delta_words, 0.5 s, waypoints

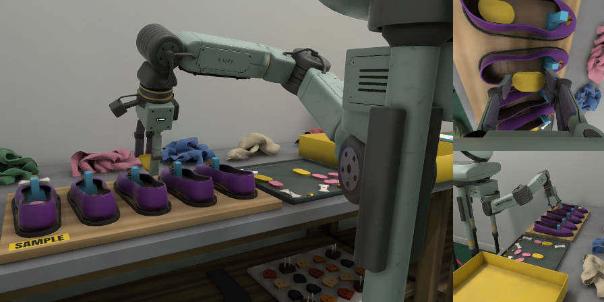R -165 179 764, -18 92 35, -44 -39 81, 60. Base. Camera 1131, 0 21 98, 100 -1 0

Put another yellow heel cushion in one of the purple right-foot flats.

R left 11 down 21 away 4 tipaway 1 close 1 B500500500
